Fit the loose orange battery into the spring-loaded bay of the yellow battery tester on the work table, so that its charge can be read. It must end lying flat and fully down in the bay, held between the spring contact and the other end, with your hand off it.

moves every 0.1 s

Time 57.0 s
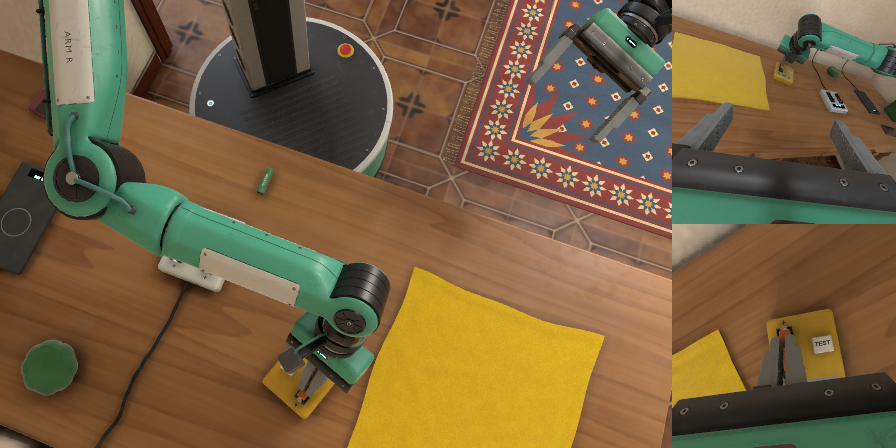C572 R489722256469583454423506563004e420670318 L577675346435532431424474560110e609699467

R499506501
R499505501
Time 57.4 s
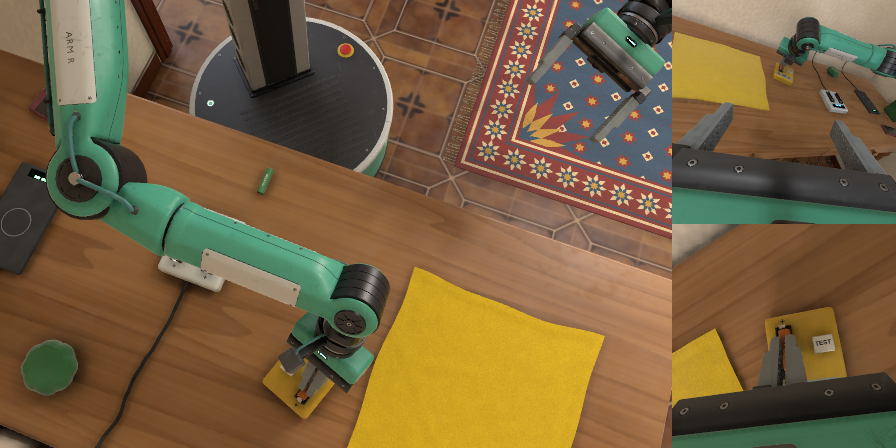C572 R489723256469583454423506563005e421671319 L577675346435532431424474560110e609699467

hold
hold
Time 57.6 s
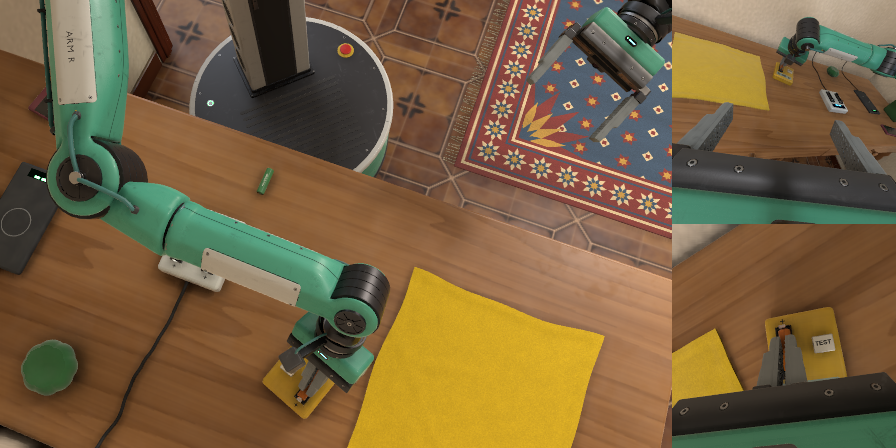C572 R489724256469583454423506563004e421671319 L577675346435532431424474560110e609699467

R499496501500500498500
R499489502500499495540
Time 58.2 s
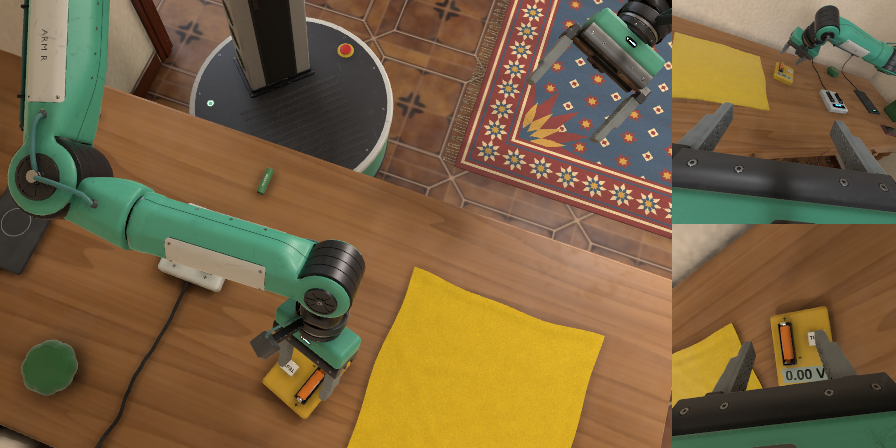C572 R488712260485586451422520560070e410669318 L577675346435532431424474560110e609699467

R494473519498496485500
R493475520498496485500
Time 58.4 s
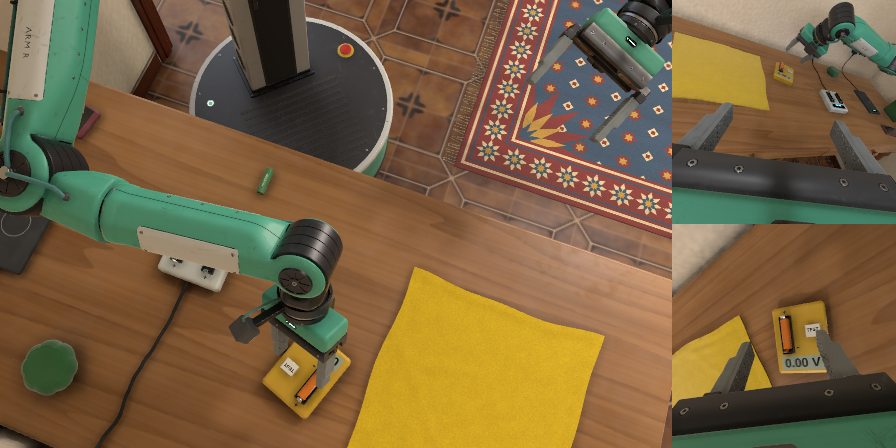C572 R487706264496586450423530557070e402669319 L577675346435532431424474560110e609699467

R493479519499496486500
R494484517500497488500
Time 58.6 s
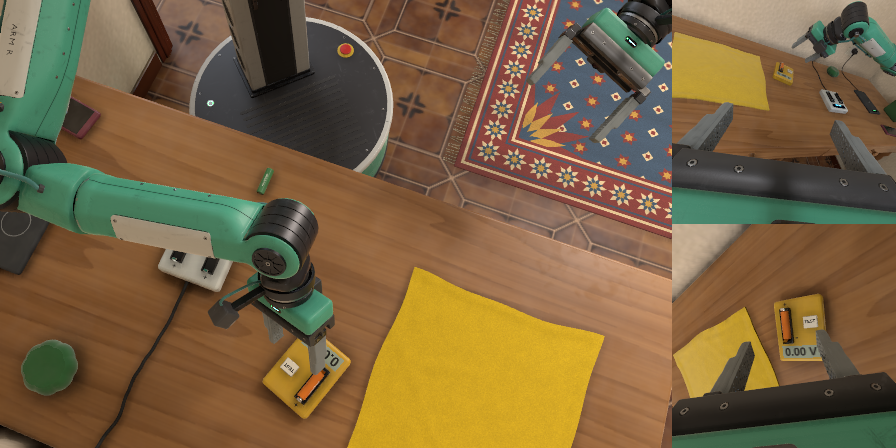C572 R485702268506586449425538554070e395669321 L577675346435532431424474560110e609699467

R496488513499498491500
R497492510499498493500
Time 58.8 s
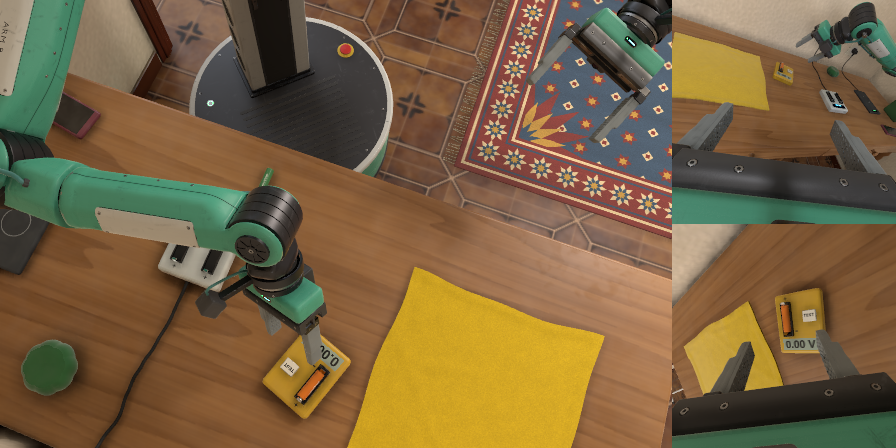C572 R485701270511585449426541553070e390669322 L577675346435532431424474560110e609699467

R498495506
hold
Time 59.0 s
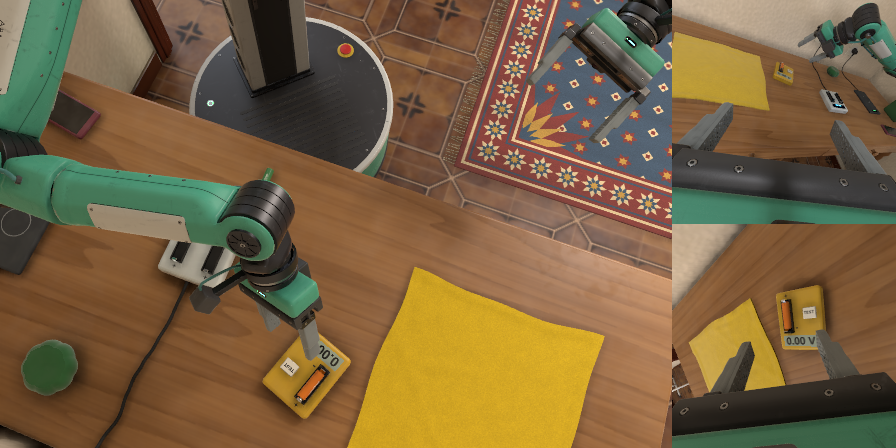C572 R485699271514585449427544552070e388670323 L577675346435532431424474560110e609699467

R499499501
hold
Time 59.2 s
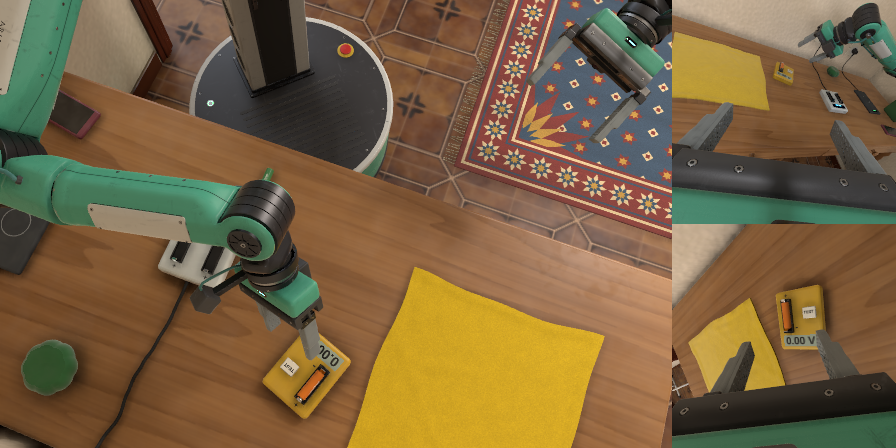C572 R485700271514585449427544552070e388670323 L577675346435532431424474560110e609699467

hold
hold
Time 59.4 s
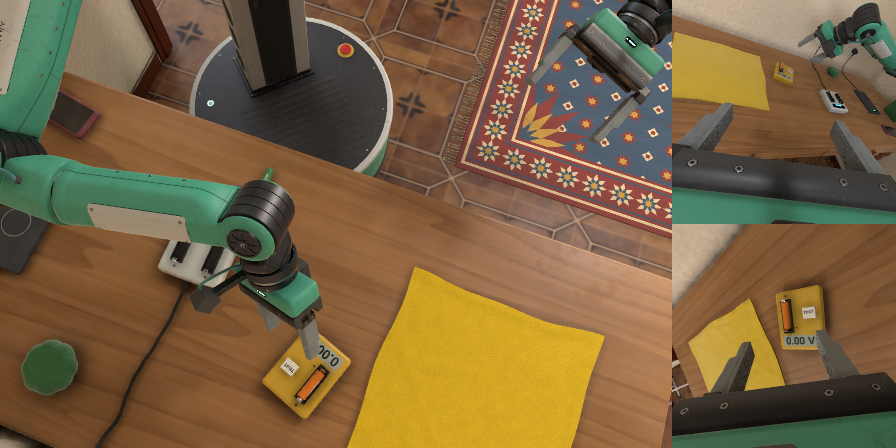C572 R484699271514585449427544553070e388669323 L577675346435532431424474560110e609699467

hold
hold
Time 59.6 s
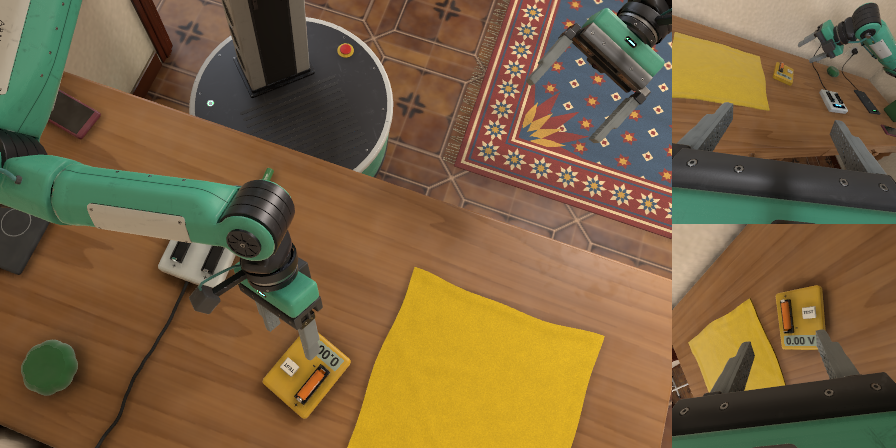C572 R484699271514585449427544553070e388669323 L577675346435532431424474560110e609699467

hold
hold
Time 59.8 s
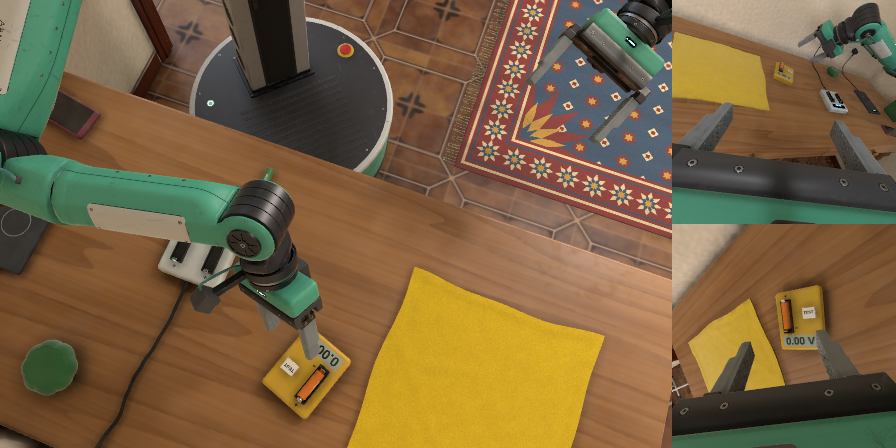C572 R484700271514585449427544553070e388669323 L577675346435532431424474560110e609699467

done
